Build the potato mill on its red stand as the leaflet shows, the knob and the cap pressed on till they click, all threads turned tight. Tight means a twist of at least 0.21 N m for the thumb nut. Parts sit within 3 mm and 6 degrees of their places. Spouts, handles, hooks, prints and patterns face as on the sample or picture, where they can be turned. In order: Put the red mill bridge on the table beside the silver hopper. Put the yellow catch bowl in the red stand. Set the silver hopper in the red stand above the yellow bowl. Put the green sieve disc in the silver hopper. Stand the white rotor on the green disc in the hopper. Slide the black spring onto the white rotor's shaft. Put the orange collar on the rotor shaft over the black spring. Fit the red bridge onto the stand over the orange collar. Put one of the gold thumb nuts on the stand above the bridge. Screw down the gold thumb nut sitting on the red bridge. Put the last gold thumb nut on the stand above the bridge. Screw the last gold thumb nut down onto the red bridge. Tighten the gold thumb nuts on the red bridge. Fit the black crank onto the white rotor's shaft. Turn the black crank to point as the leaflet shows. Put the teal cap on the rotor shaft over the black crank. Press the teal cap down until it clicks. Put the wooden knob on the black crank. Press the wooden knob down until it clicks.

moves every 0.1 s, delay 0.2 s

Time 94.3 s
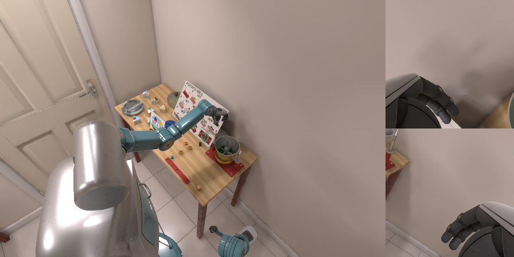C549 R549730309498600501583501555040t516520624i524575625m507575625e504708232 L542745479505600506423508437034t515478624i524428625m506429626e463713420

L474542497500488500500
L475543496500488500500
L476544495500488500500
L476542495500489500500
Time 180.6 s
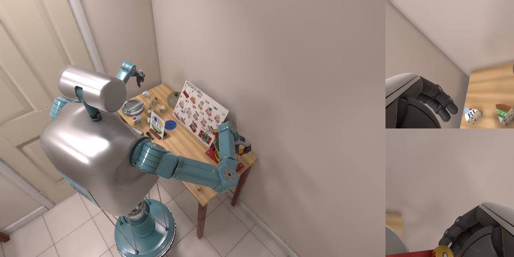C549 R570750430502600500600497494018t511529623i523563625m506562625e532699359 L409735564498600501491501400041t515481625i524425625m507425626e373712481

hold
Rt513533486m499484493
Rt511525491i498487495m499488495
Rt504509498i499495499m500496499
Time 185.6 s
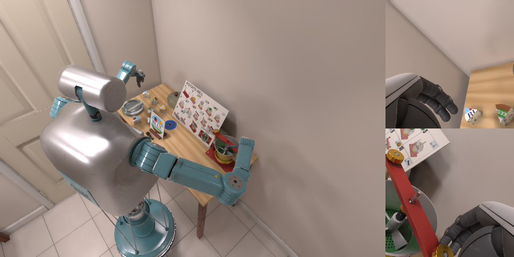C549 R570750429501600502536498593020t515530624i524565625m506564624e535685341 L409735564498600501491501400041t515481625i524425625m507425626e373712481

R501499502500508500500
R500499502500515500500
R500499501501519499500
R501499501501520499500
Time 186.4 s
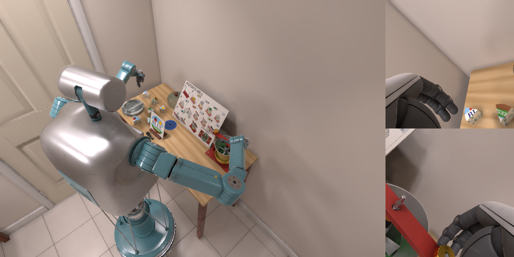C549 R569750430502600501567498574017t508531623i526562624m505563624e535686342 L409735564498600501491501400041t515481625i524425625m507425626e373712481

R502499500500501500500t515537482i495481493m500483492
Rt516537482i495482493
Rt516536483m500484493
R501499501500502500500t515535484m500485493
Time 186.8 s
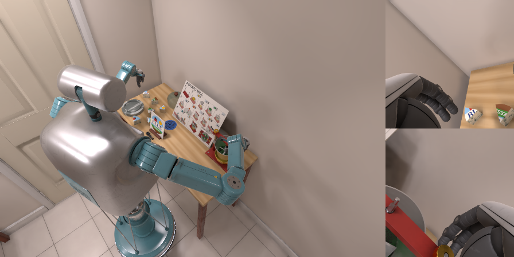C549 R570750430502600501572497570017t508531623i525563625m505563624e535687342 L409735564498600501491501400041t515481625i524425625m507425626e373712481

R501499501500508500500t515535484i496482493
R500499501500514500500
R500499501500516500500
R500499501500517500500
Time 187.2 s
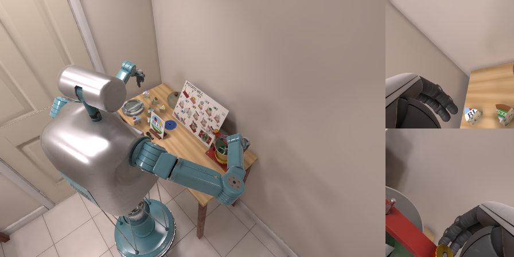C549 R570750430502600501577498564017t510530623i524563625m506563624e535688343 L409735564498600501491501400041t515481625i524425625m507425626e373712481

R500499501500518500500t517535484m499486494
R500499501500517500500
R500499501500513500500e500504509
R500499502500509500500t519534484
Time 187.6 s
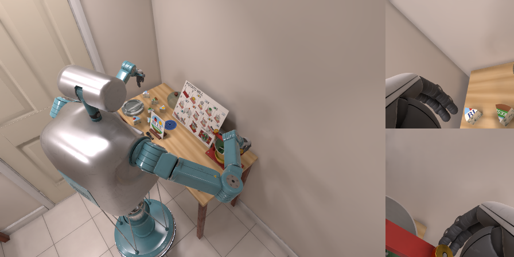C549 R570750430502600501590498544017t509530623i524563625m507563624e534691346 L409735564498600501491501400041t515481625i524425625m507425626e373712481

R499499502500508500500m499487494
R499499503500507500500m499490495
R499499503500506500500t519533485m500491496
R499499503501506500500
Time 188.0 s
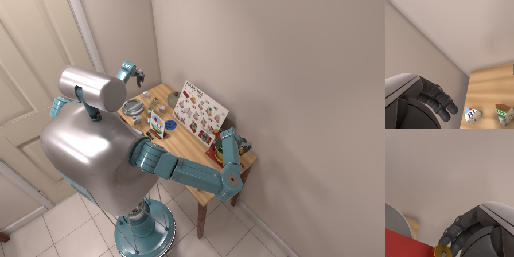C549 R570750429503600500595498532016t509531623i524564625m506560623e534693349 L409735564498600501491501400041t515481625i524425625m507425626e373712480

R500500501500499500500t520533485
hold
Rt521533484
Rt517532485i497480492m499497499
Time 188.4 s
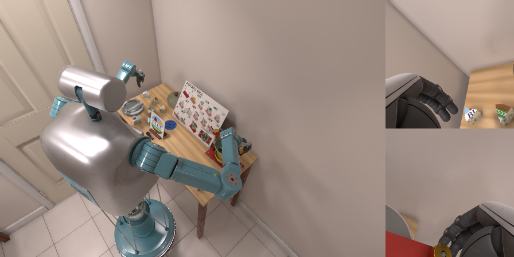C549 R570750429503600500595497531015t511531623i524564625m506558623e534693349 L409735564498600501491501400041t515481625i524425625m507425626e373712480

Rm499500500
R500500502500500500500
hold
Rt513529487i498481493m500496498
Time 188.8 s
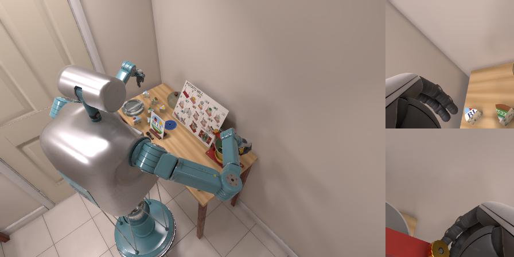C549 R570750427503600499595498530012t515532623i523565625m505554621e534693349 L409735563498600501491501400041t515481625i524425625m507425626e373712480

hold
Rt510522491i498485495m500498499
Rt503508498i499495499m500502501
Rt500499500i500501500m500504502
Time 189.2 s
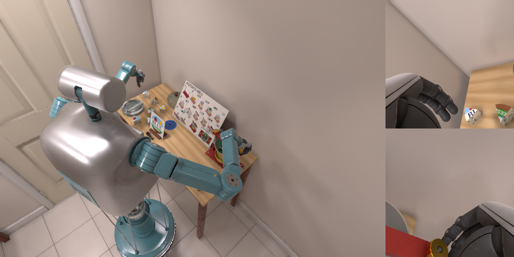C549 R570750427503600498595498531010t517532623i523565625m505551620e534693348 L409735564498600501491501400041t515481625i524425625m507425626e373712481

Ri500501500m500504502
Rt502499500i500502500m500504501
Rt503499500i500502500m500504500
Rt503495500i500506500m500508501
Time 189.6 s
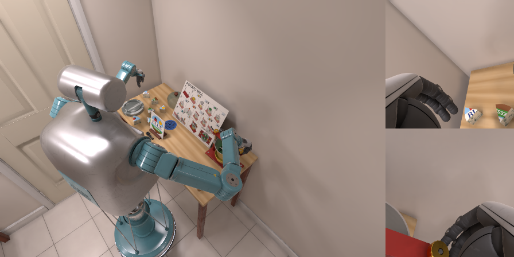C549 R571750428503600499595498530016t514529624i523566625m505555622e534693348 L409735564498600501491501400041t515481625i524425625m507425626e373712481

Rt502489500i501510500m500515502
Rt502488500i501507500m501514503
Rt500492500i501503500m501511502
Rt499498501
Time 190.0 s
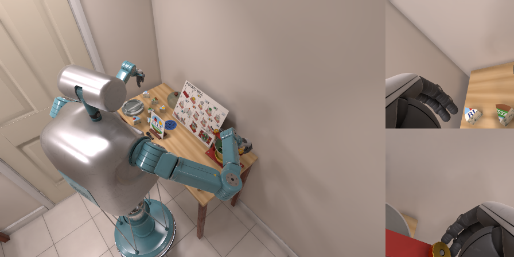C549 R570750428503600499595498531033t516522624i523574625m505566623e534693349 L409735564498600501491501400041t515481625i524425625m507425626e373712481

Rt499502501
Rm500501501
Rm500501501
hold
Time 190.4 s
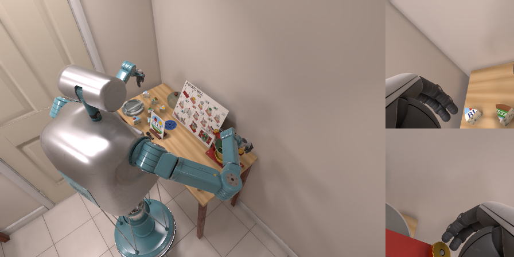C549 R570750428503600499595498531042t516518625i524575625m506574625e534693349 L409735564498600501491501400041t515481625i524425625m507425626e373712481

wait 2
R498498507502492500500t499501500i500499500m500499500
R496497512503484501500
R497498509502481501500i500499500
R500499503501480500500
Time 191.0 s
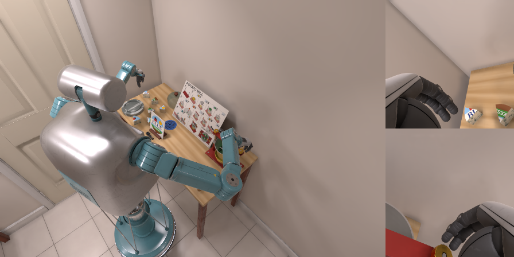C549 R570749430503600501592497538040t515519625i524575625m506574625e534693348 L409735564498600501491501400041t515481625i524425625m507425626e373712480

R500500500500480500500
R500500500500481500500
R501500500500481500500
R500500500500481500500
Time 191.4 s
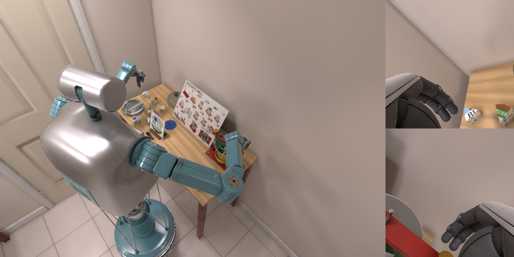C549 R569749432502600502577497564039t515520625i524574625m506574625e535689345 L409735564498600501491501400041t515481625i524425625m507425626e373712481

R500499500500481500500
R500500500500481500500
R501500500500481500500
R500500500501481500500
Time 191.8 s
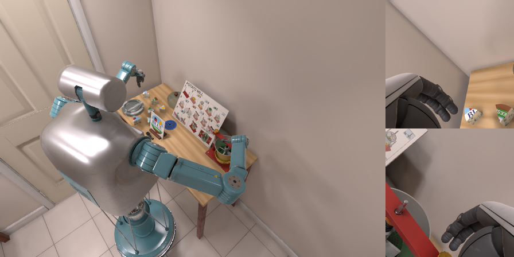C549 R569749432501600503556497583039t515520625i524574625m506574625e535686342 L409735564498600501491501400041t515481625i524425625m507425626e373712481

R500500500501481500500
R500500500500481500500
R500500500500481500500t500500499
R500500500500480500500
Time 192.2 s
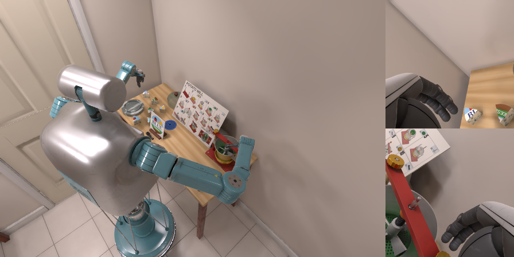C549 R569749432500600503531497595039t515519625i524574625m506574625e535685342 L409735564498600501491501400041t515481625i524425625m507425626e373712481

R500500501500480500500t500501499
R500500501500482500500
R500500500500489500500
R500500500500496500500t500503500
